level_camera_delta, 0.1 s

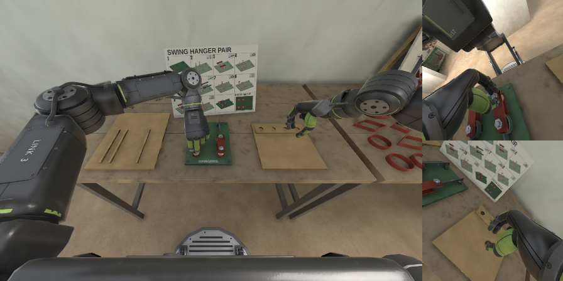R 286 344 336, 1 100 0, -25 1 97, 24, tips 15 27 124, 24 66 125, 6 66 125, -10 40 66, -21 39 59. L -62 410 315, 2 100 -4, -19 4 98, 10, tips 15 -35 123, 24 -58 125, 7 -61 125, -10 -43 56, -22 -42 51. Base. Head 0 50. Camera 464, 0 77 64, 100 0 0

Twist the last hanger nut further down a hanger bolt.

R500500500500500500499t500500500i500500500m501500500r500500500l500500499 L501500502501548501490t499495498i500501500m500504498r500500500l501501501 B500500500
